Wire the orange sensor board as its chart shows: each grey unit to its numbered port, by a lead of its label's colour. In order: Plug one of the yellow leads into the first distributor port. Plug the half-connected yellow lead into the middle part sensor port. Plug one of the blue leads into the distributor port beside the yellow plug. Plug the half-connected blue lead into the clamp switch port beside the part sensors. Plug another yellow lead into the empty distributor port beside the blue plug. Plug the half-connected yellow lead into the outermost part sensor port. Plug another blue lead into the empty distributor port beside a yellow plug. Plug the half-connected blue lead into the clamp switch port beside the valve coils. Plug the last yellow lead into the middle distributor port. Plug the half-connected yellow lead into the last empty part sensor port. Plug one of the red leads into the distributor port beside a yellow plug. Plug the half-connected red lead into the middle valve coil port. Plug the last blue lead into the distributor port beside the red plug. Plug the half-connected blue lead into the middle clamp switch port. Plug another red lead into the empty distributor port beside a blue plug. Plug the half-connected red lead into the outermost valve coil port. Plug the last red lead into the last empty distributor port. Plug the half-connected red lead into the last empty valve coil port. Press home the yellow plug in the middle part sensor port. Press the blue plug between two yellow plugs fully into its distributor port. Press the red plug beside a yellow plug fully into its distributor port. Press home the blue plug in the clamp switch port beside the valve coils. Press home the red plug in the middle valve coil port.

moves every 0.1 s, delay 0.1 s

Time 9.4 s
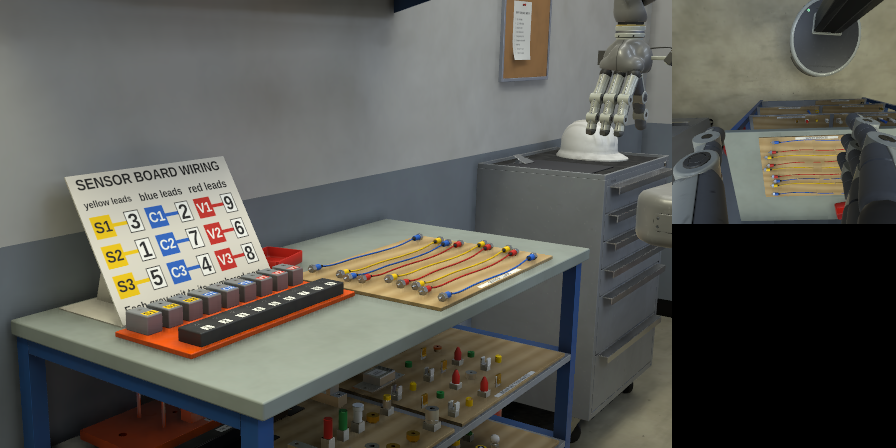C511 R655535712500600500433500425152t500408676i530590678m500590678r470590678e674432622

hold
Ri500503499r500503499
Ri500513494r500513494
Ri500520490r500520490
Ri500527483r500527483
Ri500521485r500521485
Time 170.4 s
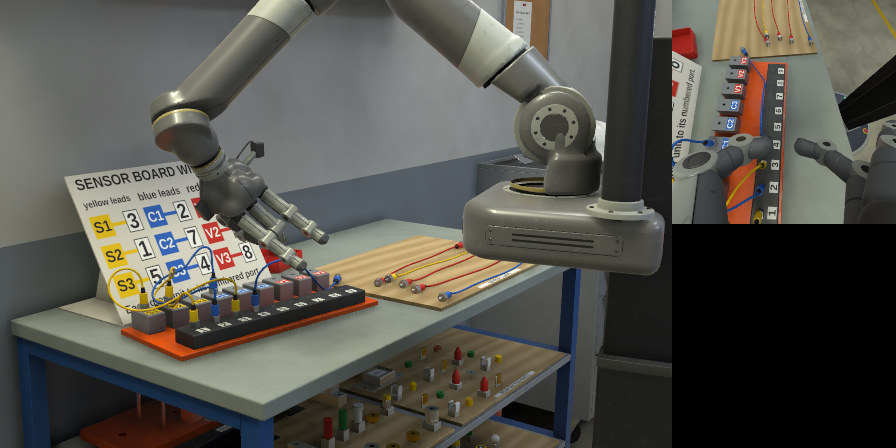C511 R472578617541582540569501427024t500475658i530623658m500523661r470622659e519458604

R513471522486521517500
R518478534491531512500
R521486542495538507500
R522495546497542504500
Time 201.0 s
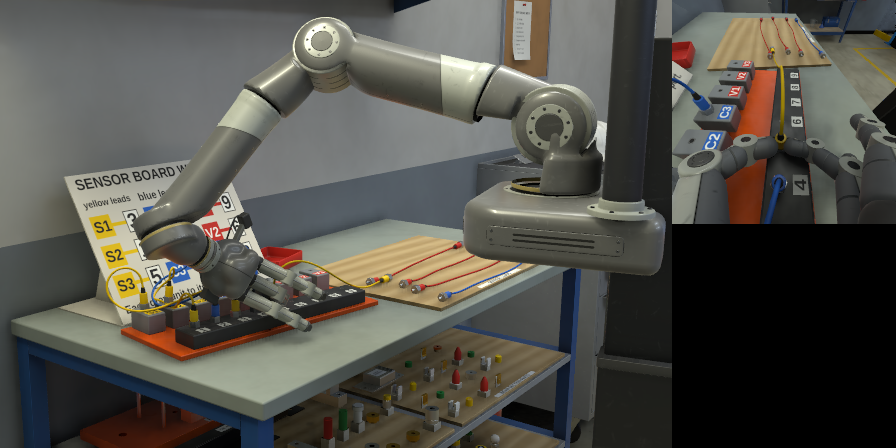C511 R474609632560556557569500428006t500481658i530595676m500510661r470595676e498500617

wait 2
Rt500505497m500491495
Rt500500499m500499500
Rt500498500m500501500
Rt500497500m500503500
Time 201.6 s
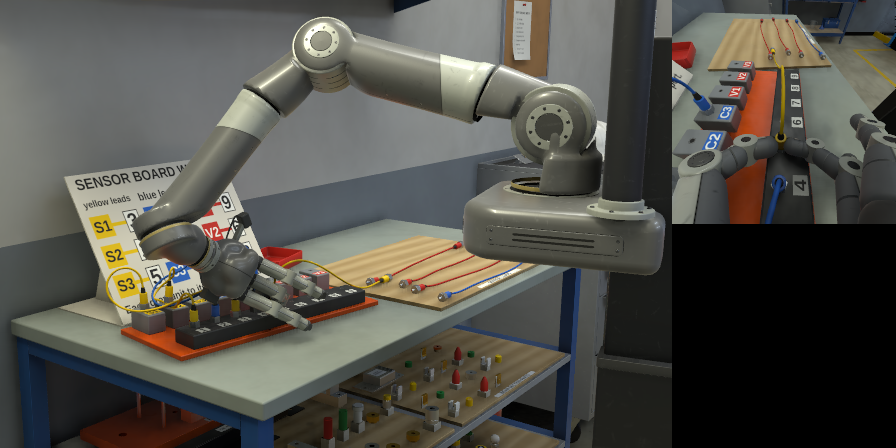C511 R474609632560556558569500428007t500480658i530595676m500510662r470595676e498500617

Rt500495500m500504499
Rt500492500i500509496m500512499r500509496
Rt500495500i500519490m500512499r500516491
Rt500499500i500520488m500508499r500517490
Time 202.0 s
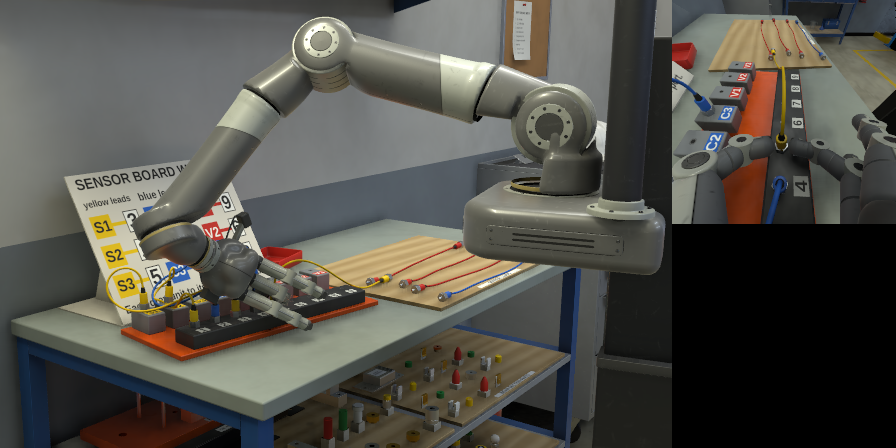C511 R474609632560555558569500428021t500474658i530600674m500518661r470600674e498500617

Ri500516489m500502500r500516490
Ri500512491r500511492
R500495499i500509493r500510492
R499486498
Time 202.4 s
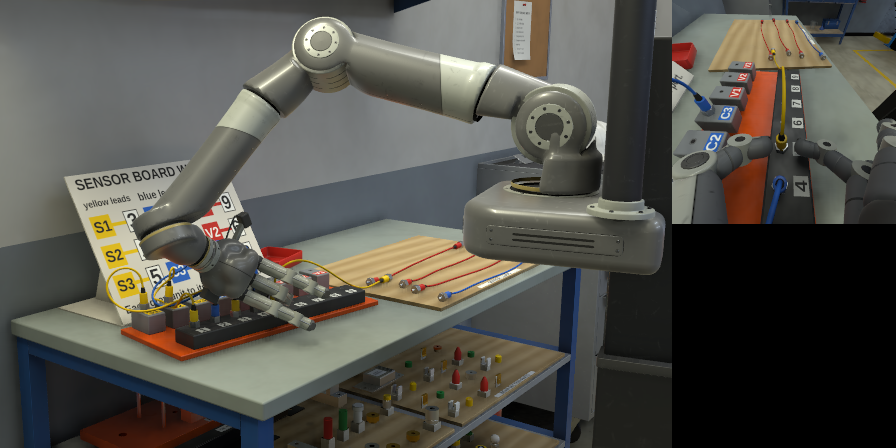C511 R474609632560555558569500428025t500474657i530621660m500523660r470618662e498500617

R500477496i500502498r500505496
R502469493500500500500t500501500
R507464487498500502500e514467503
R515462481495500506500e523459514
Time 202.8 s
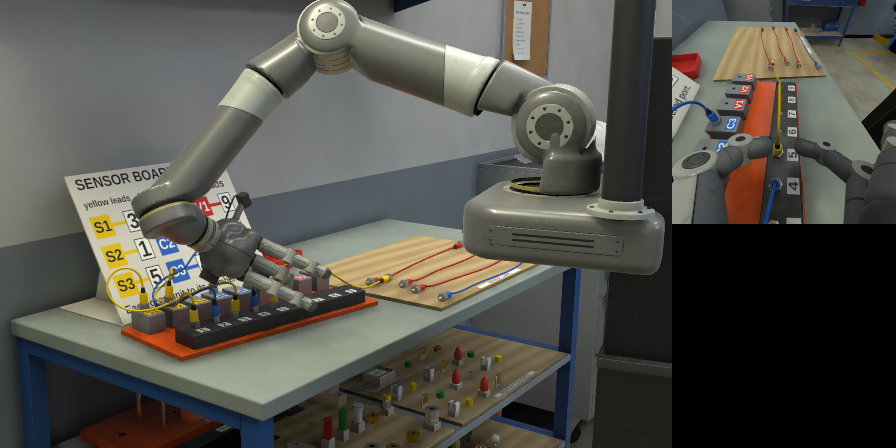C511 R475598630560556558570500428025t500475658i530624657m500523660r470625657e500493615

R516462483490500510500
R509463488484500516500
R502463491481500520500e556441524
R505464498481503521500e563439512
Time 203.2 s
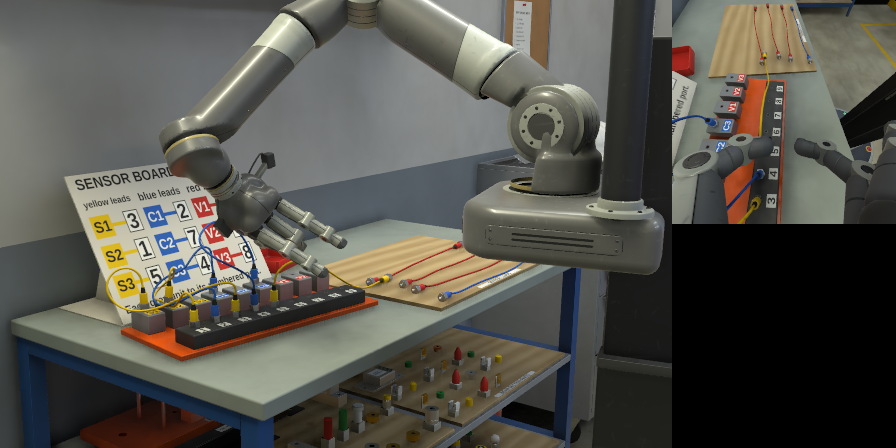C511 R480582624548574547570500428024t500475658i530624657m500523660r470625657e513473625

R506465504481507521500e567443504
R506464508482510520500e568449496
R510461517486519517500e563459493
R516459529490530513500
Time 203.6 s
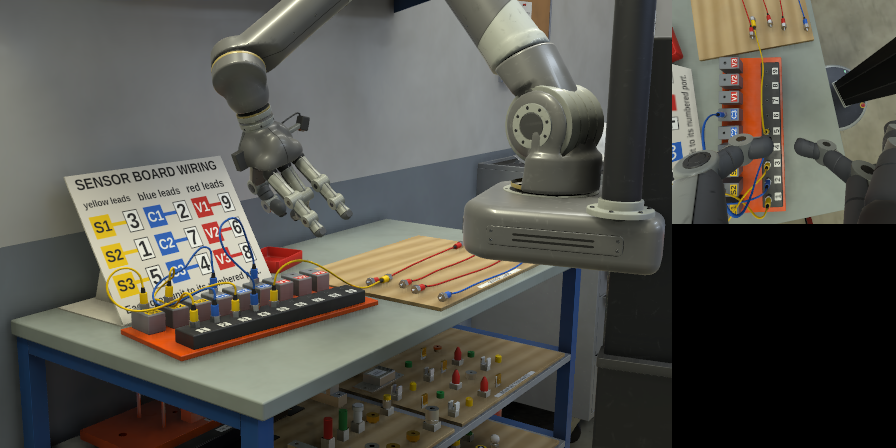C511 R482567626526594522561501421024t500475658i530624657m500523660r470625657e541449626

R521467539493538511500
R526480545495542510500
R530493546497543510500
R532503546499542511500
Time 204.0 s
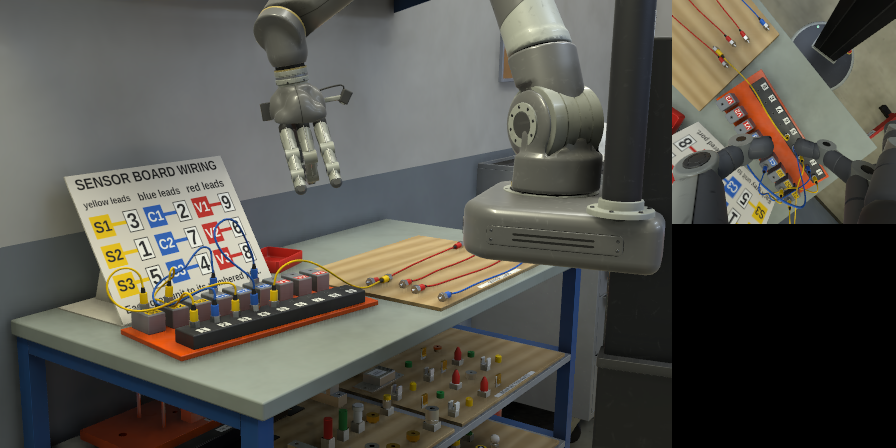C511 R492556642516599501507500400024t500475658i530625657m500523660r470625657e562438623

R533511546502541512500
R533516545504540513500
R531520544506540511500
R529523543507541509500
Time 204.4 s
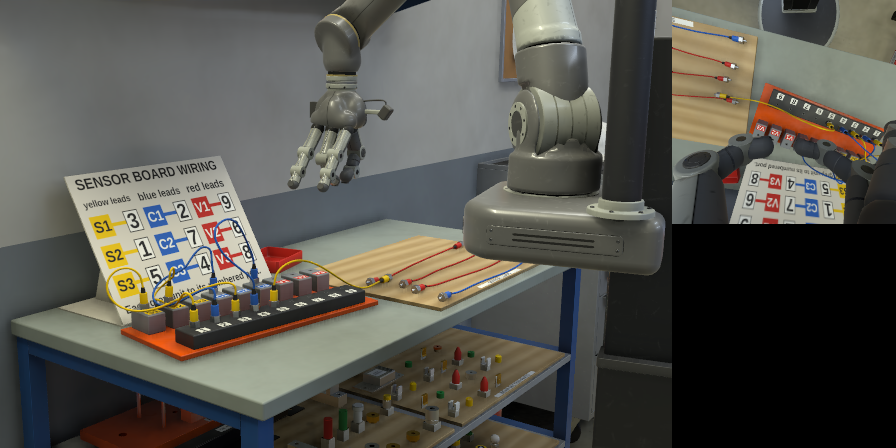C511 R506561662497600500447499415024t500475658i530625657m500523660r470625657e574434619

R525527540507540507500
R522530535506539504500
R518532531505538502500
R514533528504536501500
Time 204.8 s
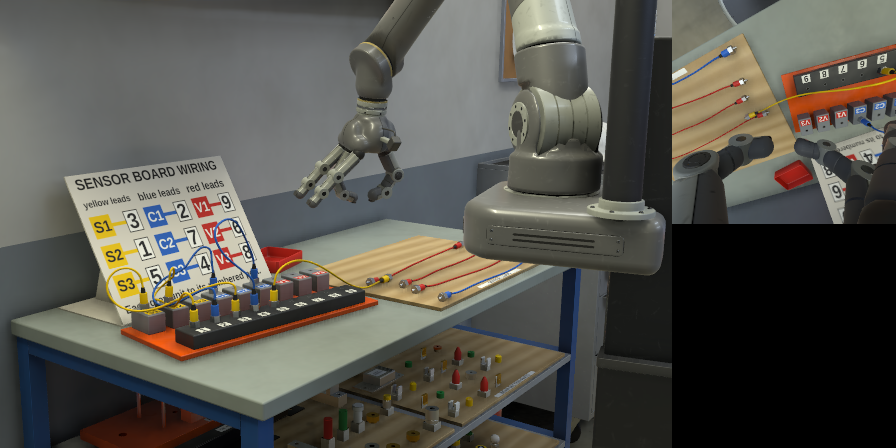C511 R517573679493599512407498462024t500475658i530625657m500523660r470625657e574435622

R511535527503536501500
R510538527502538500500
R510541527501539500500
R509538524501535499500
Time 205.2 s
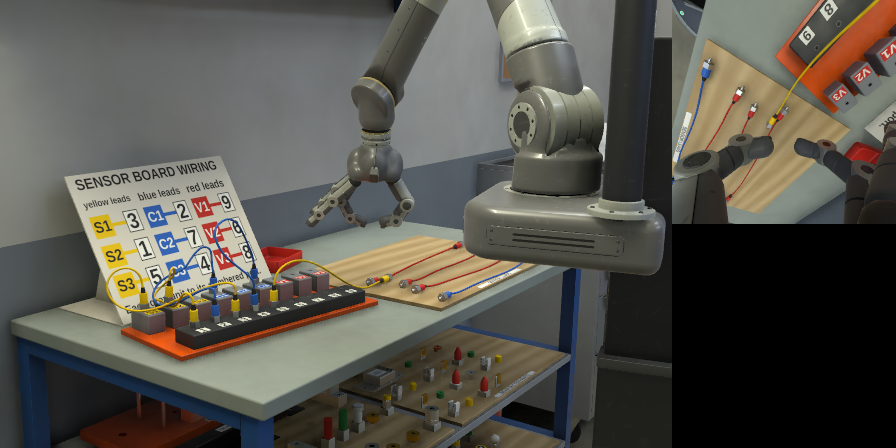C511 R522589692500599517402497519024t500475658i530625657m500523660r470625657e564442633

R507530519501529499500
R504520512501519500500
R502512506501510500500
R501506503501505500500
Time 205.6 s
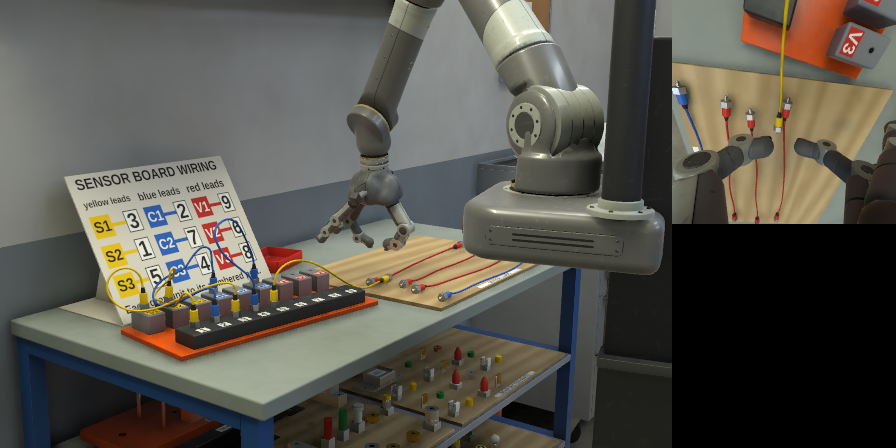C511 R525601699507599515417497555024t500475658i530625657m500523660r470625657e554452642

R500504501501503500500
R500502501
R500500501500500500500
hold
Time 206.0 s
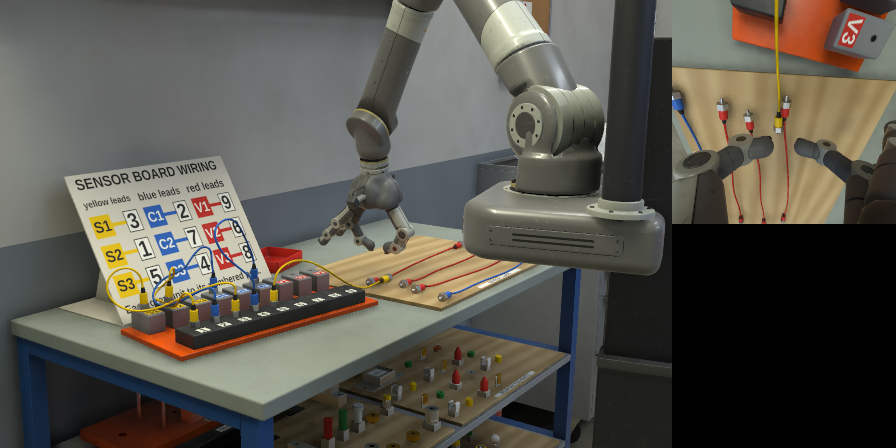C511 R526602700508598516419497559024t500475658i530625657m500523660r470625657e552453642

hold
hold
R496508499500501500500
R492516498
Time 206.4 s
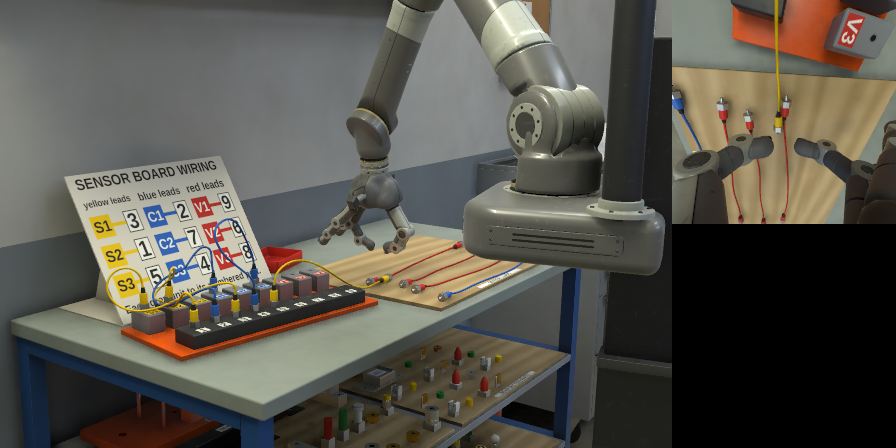C511 R526603700508598516419497559024t500475658i530625657m500523660r470625657e552453643

R489522498
R490523498500501500500
R494520498
R497515500
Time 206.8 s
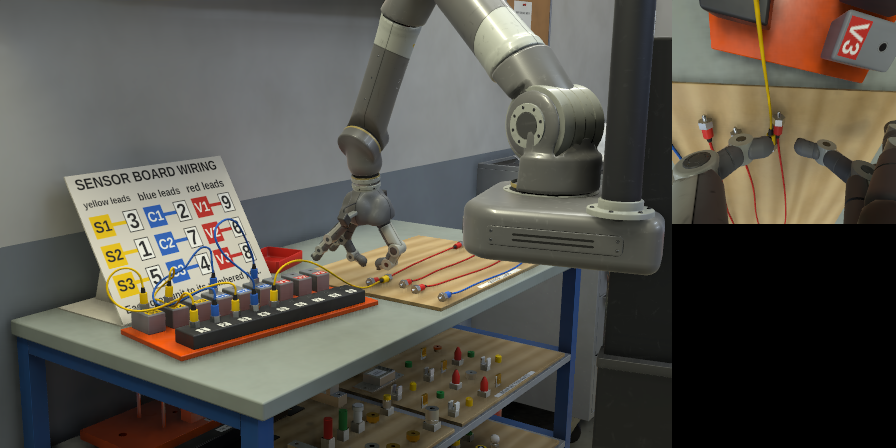C511 R521612699508599515420498560024t500475658i530625657m500523660r470625657e546459646

R499512500
R499510500
R496506503
R492502506e499505504
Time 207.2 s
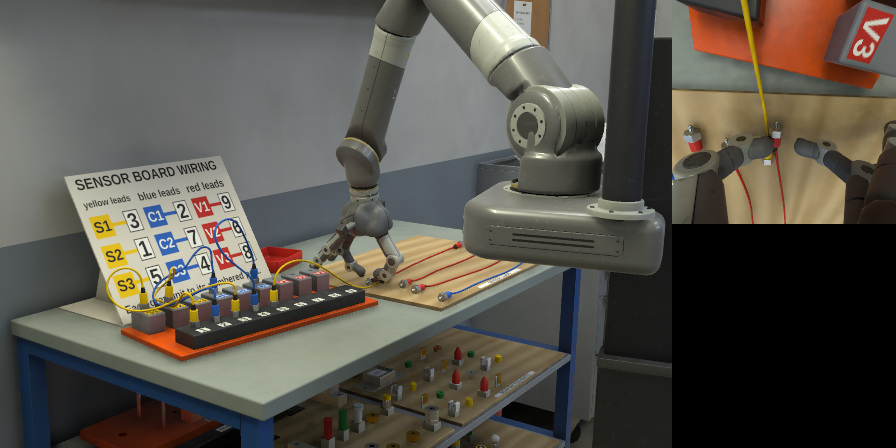C511 R521617699508599515420497560024t500475658i530625657m500523660r470625657e543463648

R489502508e498506505
R488502509e496507505
R488502509e496507504
R488501508e497507503
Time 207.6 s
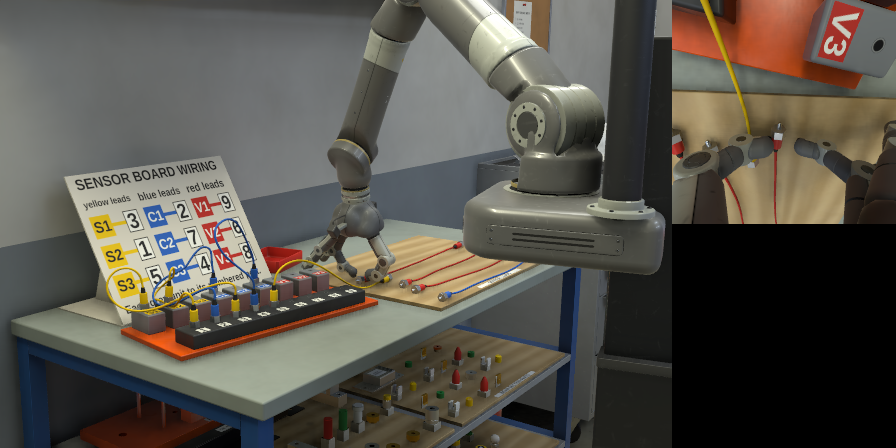C511 R516618703508599515420497560024t500475658i530625657m500523660r470625657e541466650

R490499507e498504502
R493495505e499500500
R498488501e504493497
R505482498501502500500e508487493
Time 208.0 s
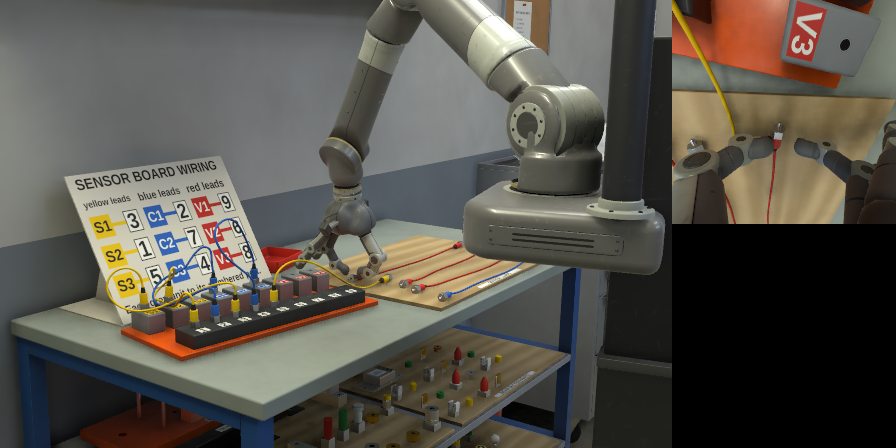C511 R512617706508599515420497560024t500475658i530625657m500523660r470625657e541468651

R515481495501507499500
R523483494501511499500
R526486494501513499500
R526489494501514498500
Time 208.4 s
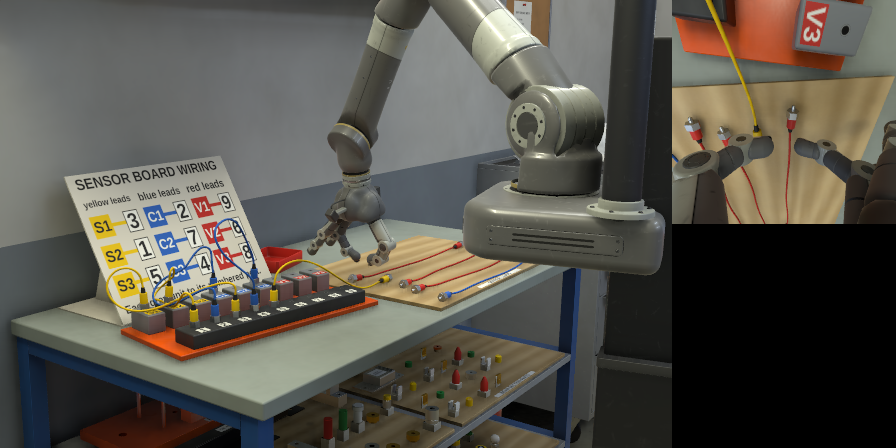C511 R519609704511598516428497569024t500475658i530625657m500523660r470625657e544461647

R520492495501511498500
R513495497500507499500
R507497498
hold
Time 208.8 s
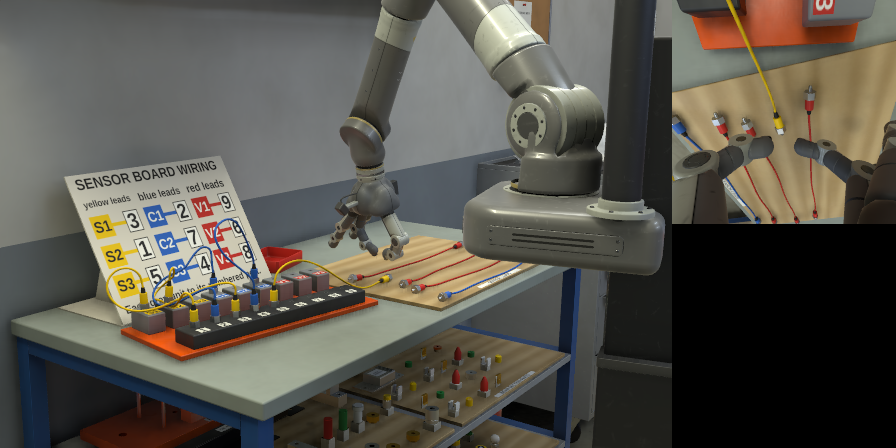C511 R527606702514598515438497579024t500475658i530625657m500523660r470625657e546457643

hold
hold
R501509500501500498500
R502518500502500497500
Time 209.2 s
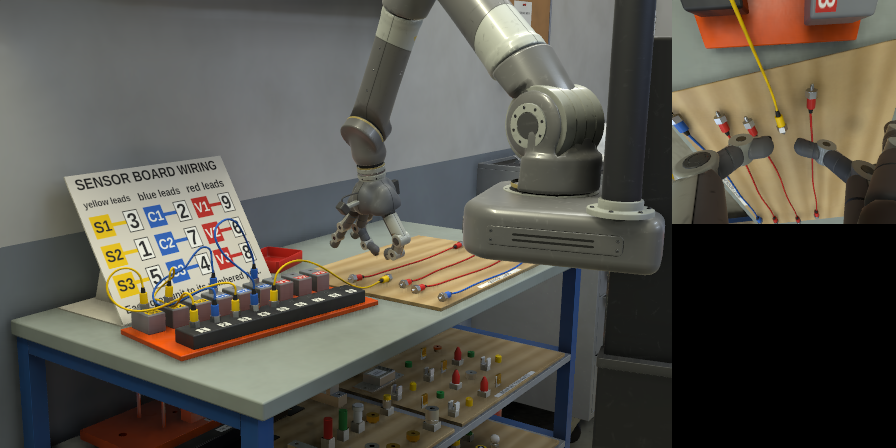C511 R528606702515598515438497579024t500475658i530625657m500523660r470625657e546457643

R501524499503500497500
R501524499
R500520499501499499500
R500516501
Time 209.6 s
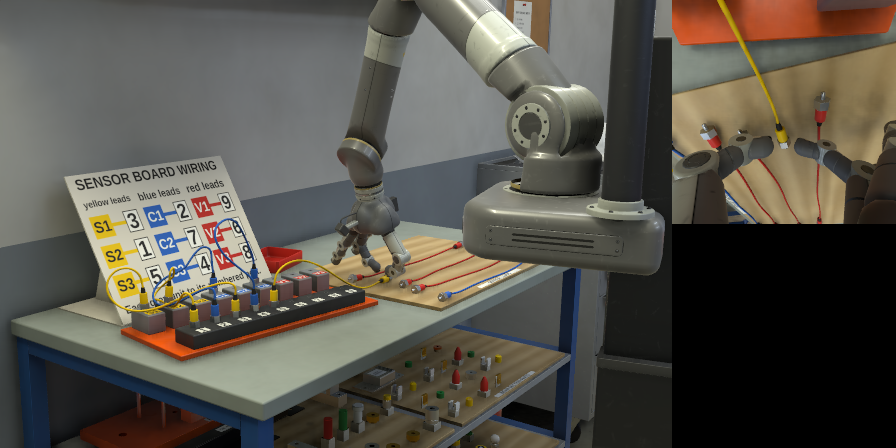C511 R528616701518597518438497579024t500475658i530625657m500523660r470625657e538463644

R499512502
R498508502
hold
R499503501
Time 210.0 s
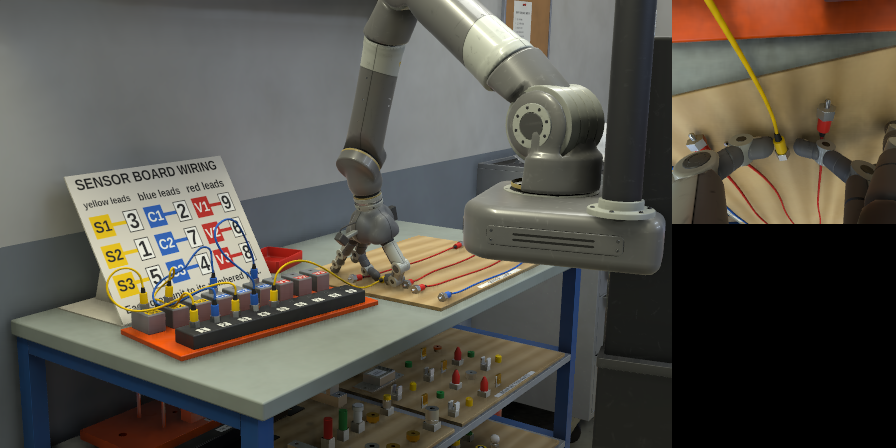C511 R528620702518597518438497578023t500476657i530625657m500522660r470625657e535467646

Rt500499501
Rt500499502m500502501
hold
Rt500504502m500496501
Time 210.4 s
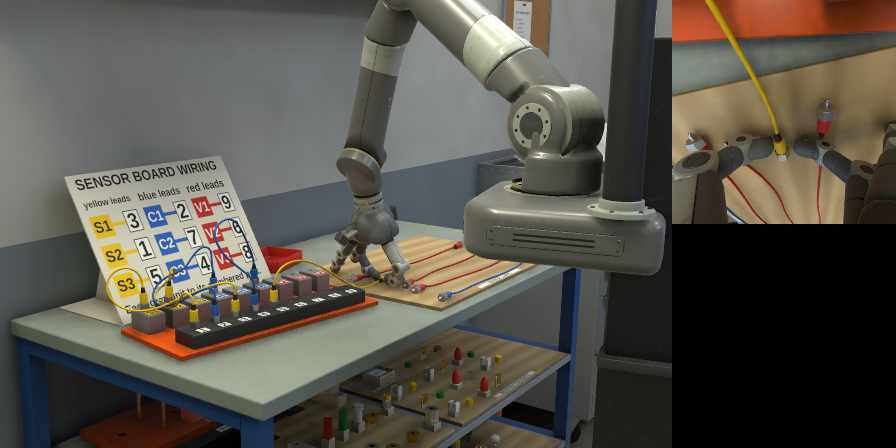C511 R528620702518597518438497578023t500476657i530625657m500522660r470625657e536467646

Rt500504501
Rt500504501m500495500
Rt500503501m500495500
Rm500495500
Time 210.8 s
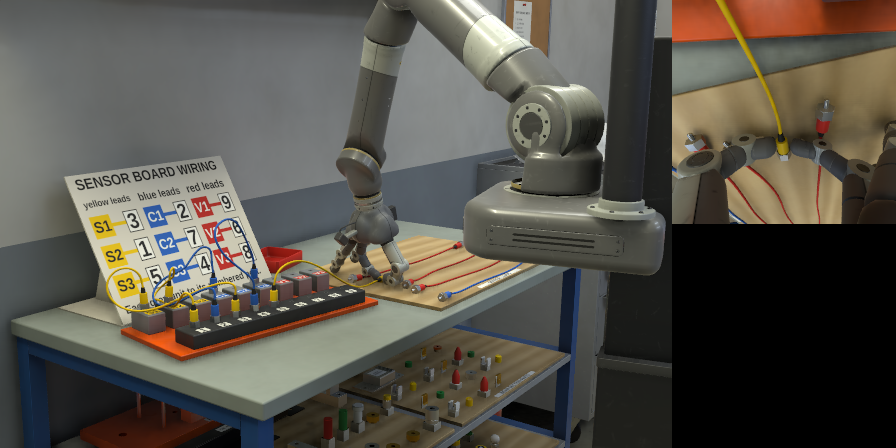C511 R528620702518597518438497578015t500479657i530625657m500517660r470625657e536467646

Rt500503501m500495500
Rt500499501m500499500
Rt500502499i500496503m500495497r500497503
Rt500505497i500493506m500489494r500493506
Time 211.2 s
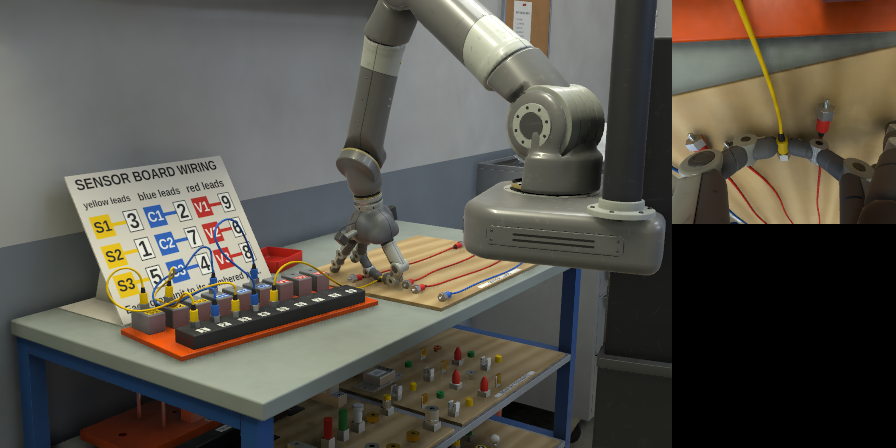C511 R528620702518597518438497578011t500480657i530625657m500514660r470625657e536467646

Rt500508496i500493506m500487492r500493506
R500502499t500507497i500493506m500488493r500492506
R500499499t500508497i500492506m500487493r500492506
R500495499t500508497r500492506
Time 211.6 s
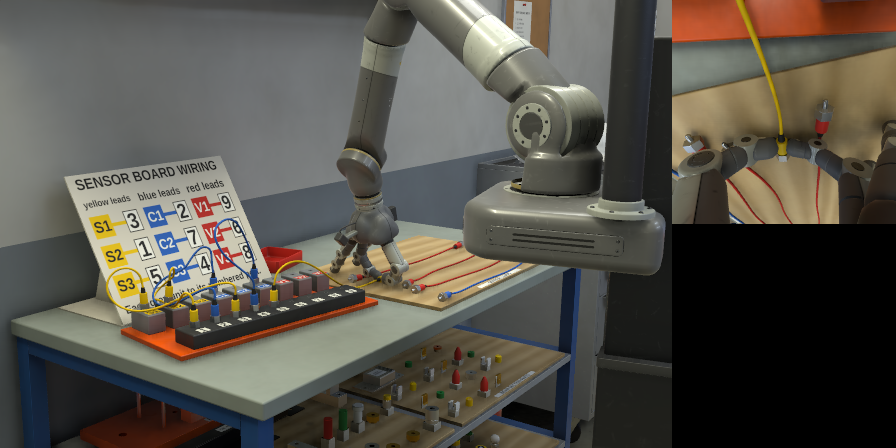C511 R528620702518597519438496578008t500481656i530623658m500512659r470616664e536467646

R501489499t500509497i500492506r500492505
R501485500i500492506m500487494r500492505
R500482500t500505498i500492505m500491496r500492505
R500481500t500503499i500492505m500494498r500492505
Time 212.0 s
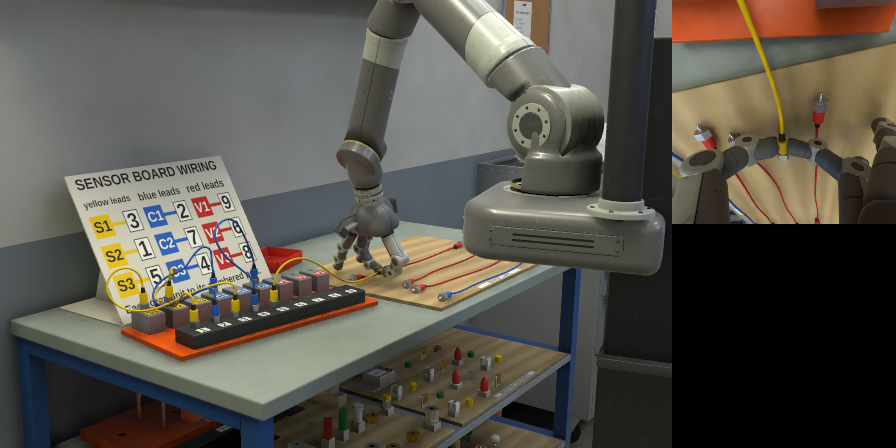C511 R528615702518597518438497578007t500482657i530613666m500513660r470606671e537464645

R500485500i500492505m500493497
R500490500i500492505r500497501
Ri500492504
Ri500492504r500499500
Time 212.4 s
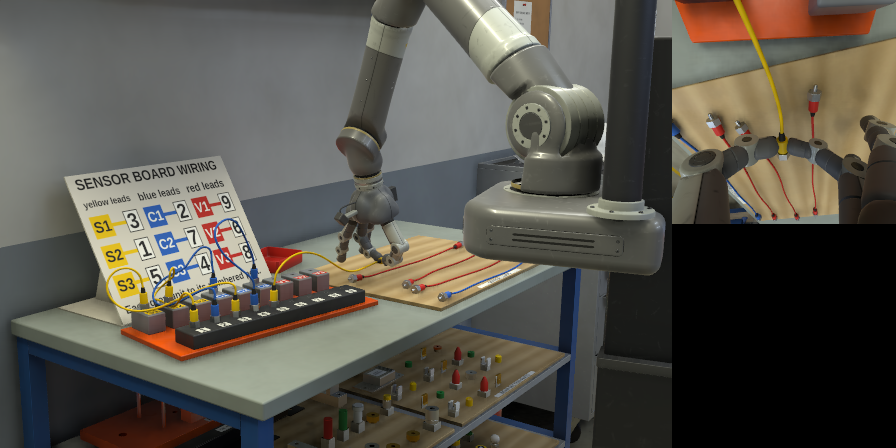C511 R528609702518597518438497578008t500482658i530603672m500513660r470599675e540460642

Ri500493504r500497501
hold
R499498499i500497502r500497501
R494491495
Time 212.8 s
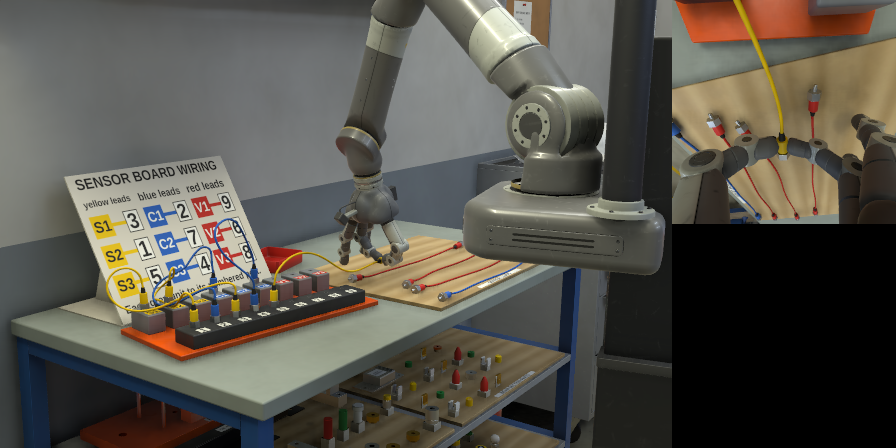C511 R528609702518597518438497578008t500482658i530596676m500513660r470596676e540460642

R487482490
R479473484499500501500
R473466479498500501500
R470460477498500501500t500504498m500492496
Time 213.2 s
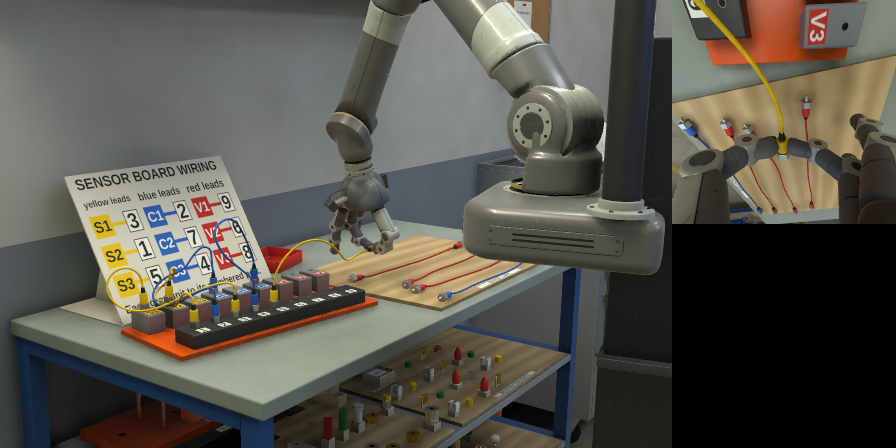C511 R521600697517597517438497578008t500482658i530595676m500513660r470595676e541455637

R467457475497499501500t500505497m500490495
R466457475497499501500t500506497m500489494
R466458475497500502500t500507496m500488493
R464460474496500504500t500508495m500486492
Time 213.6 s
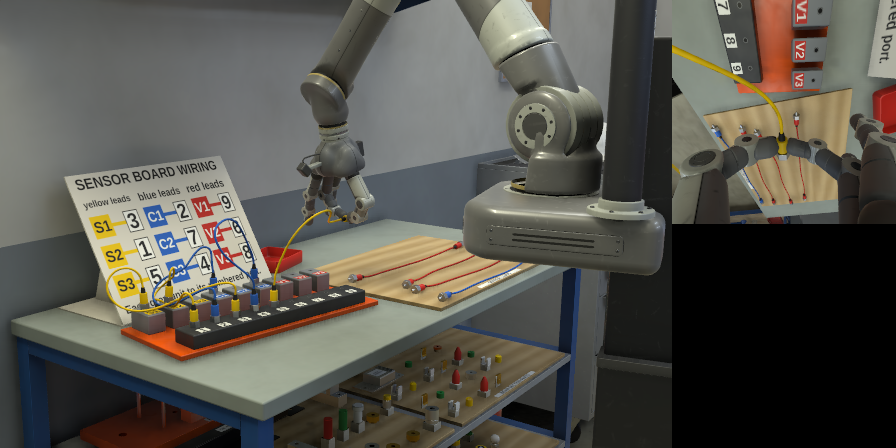C511 R506582686515598515437498577008t500482658i530595676m500512660r470595676e545446626

R462463472494499506500t500509495
R460467471491499508500m500486492
R458471470489499511500t500509496m500485492
R456476470487499514500
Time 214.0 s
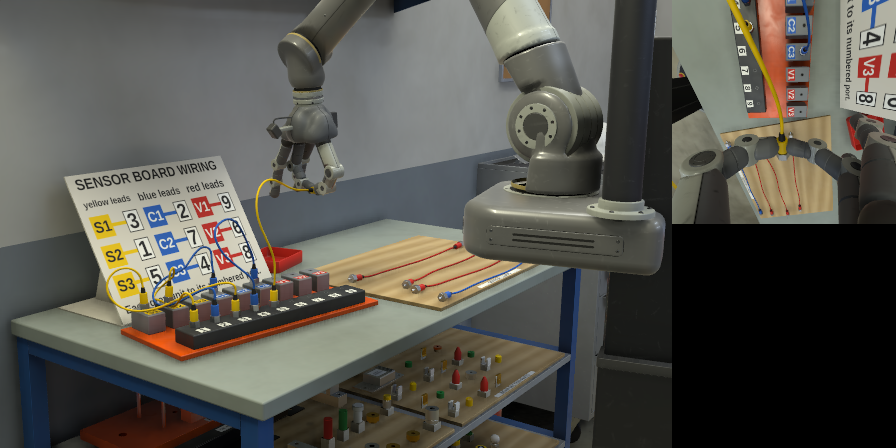C511 R489566673505600505436499577007t500482657i530595676m500512660r470595676e550441619

R454480469484499517500
R452484468482499520500
R452488468481498522500
R452490468480498523500e506509527
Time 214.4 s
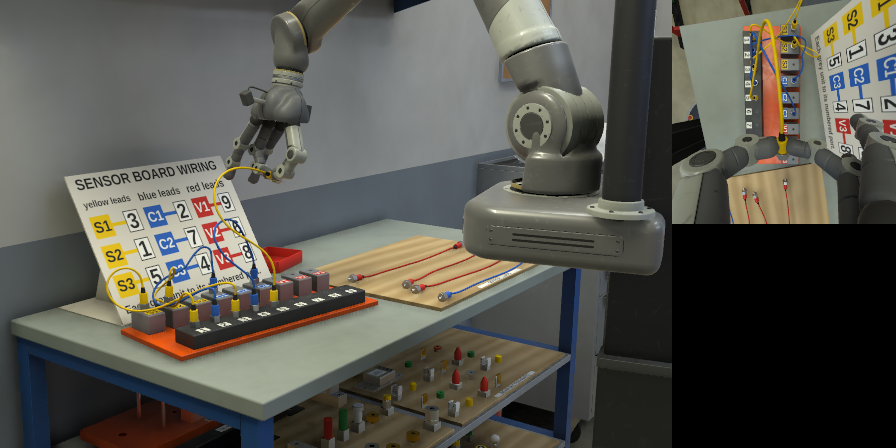C511 R468557658479596482434500575007t500482657i530595676m500512660r470595676e553441621

R451492468479500523500
R452496470480502523500
R455504471481504523500
R461515476483508522500
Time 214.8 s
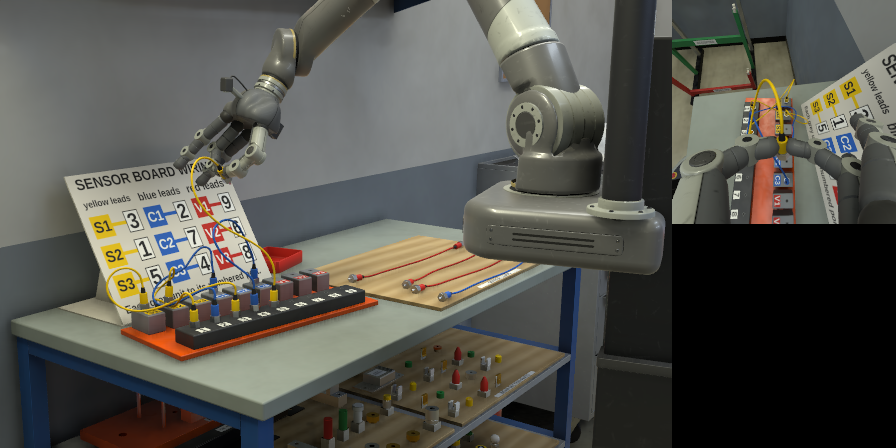C511 R447554643451576457434500575007t500482657i530595676m500512660r470595676e553446633

R469525483486513519500
R481533491490515514500
R491536496494516510500
R495535499497514506500
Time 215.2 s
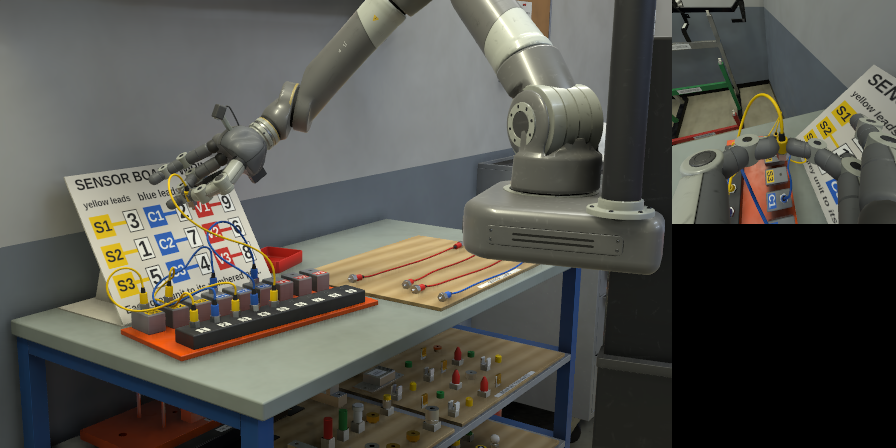C511 R434565637428554456448500585007t500482657i530595677m500512660r470595676e554458650

R497534500498512504500
R497533500498510503500
R498532499499509501500
R498532499500508500500
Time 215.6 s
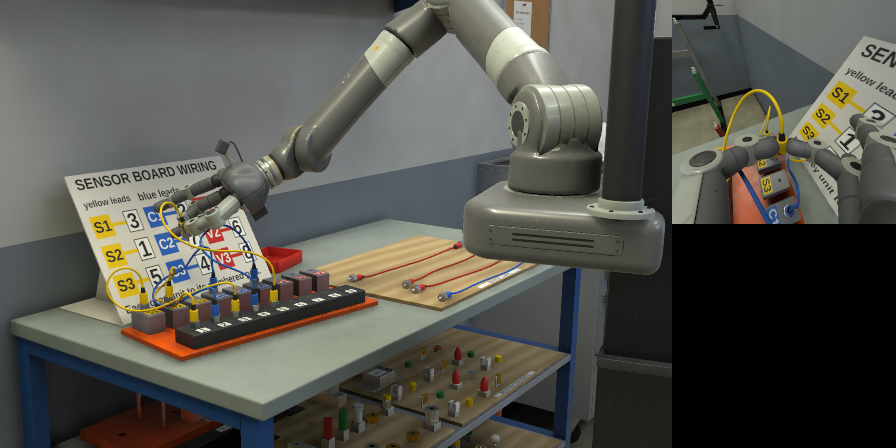C511 R432579637419548467462500593007t500482657i530595677m500512660r470595676e558475666

R498531498500506500500
R498530500501506499500
R498528501501505499500r500499500e478508494
R499525500501504499500e482510496
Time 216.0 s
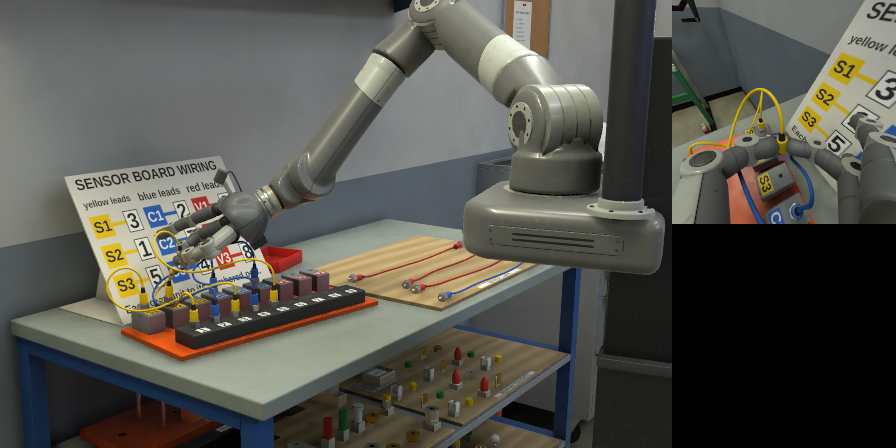C511 R431592636416549475471500596007t500482657i530595677m500512660r470595676e551482667

R500519500500504499500t500507497i500499500m500488494e485507496
R500512499500503499500t500505498m500492496r500500501e489503496
R500508499
R500505500
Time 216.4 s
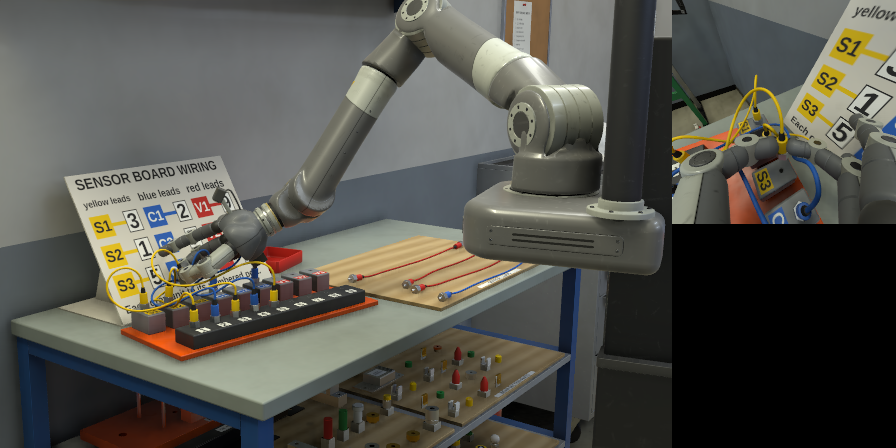C511 R431600636416550478475500597007t500482658i530593677m500512660r470594676e545486666

Ri500501500
R500501500
hold
hold
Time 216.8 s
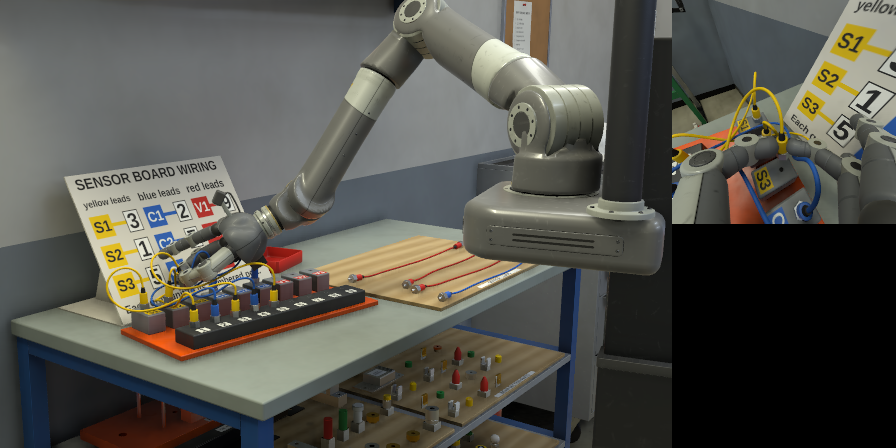C511 R431601636416550479475500597007t500482658i530595677m500512660r470594677e544486666

hold
R504504500
R508508500
R506508500
R503506500
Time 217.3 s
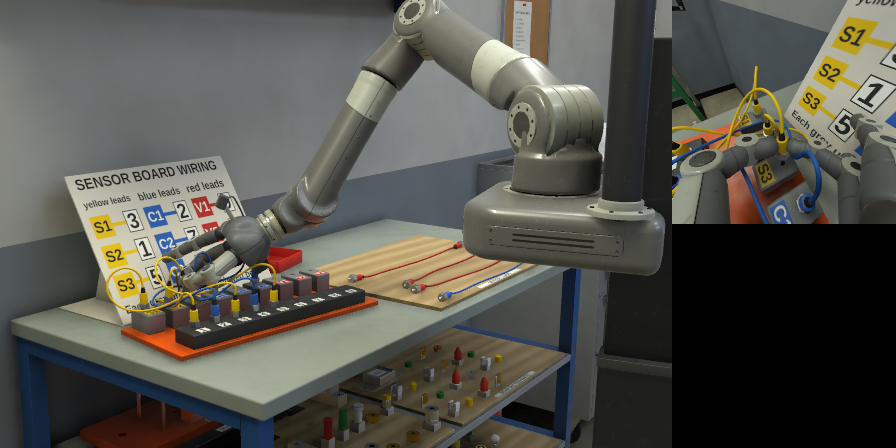C511 R432603636416550479475500597007t500482658i530595677m500512660r470594677e544487667

R501505500
R501504501
R503503501
R505502502t500506497m500490495r500501499
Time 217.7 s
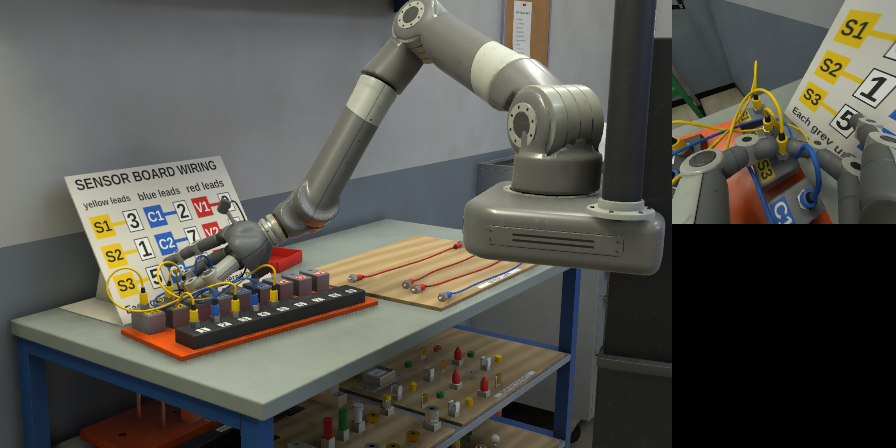C511 R433605636416550479475500597007t500482658i530595677m500512660r470594677e544489667

R505502502t500507496m500489494
R505503503t500508496m500487493
R505504503t500509496m500486492
R505504502t500509495m500484491
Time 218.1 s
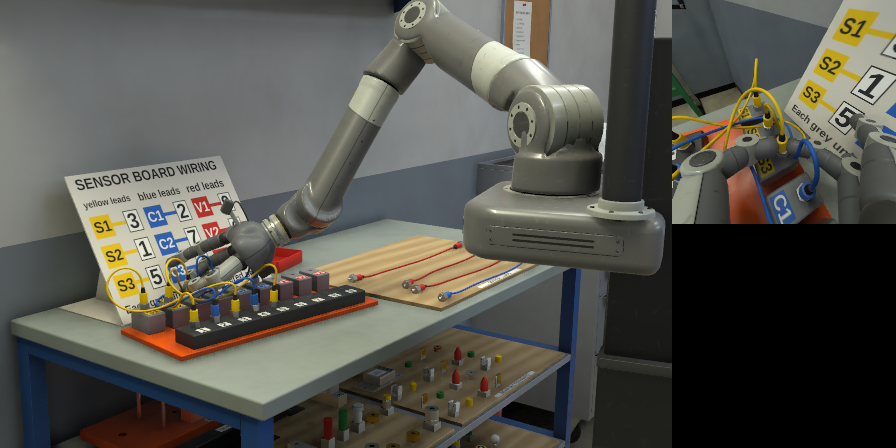C511 R434605637416550479475500597007t500482658i530595677m500512660r470595676e545489668

R505504502t500510495
R504504502
Rm500483490
hold
